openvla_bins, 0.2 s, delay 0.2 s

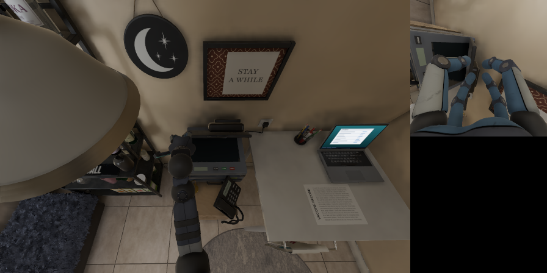R -98 19 659, -11 -26 96, 55 -82 -15, 35, tips 0 -31 146, 20 0 147, 0 20 147, -20 0 147. Base. Head 0 58. Camera 1043, 0 -53 -85

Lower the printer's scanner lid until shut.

138 120 126 133 129 137 22 128 130 127 125 128 127 128 125 127 131 128 127 128 128 128 128 128
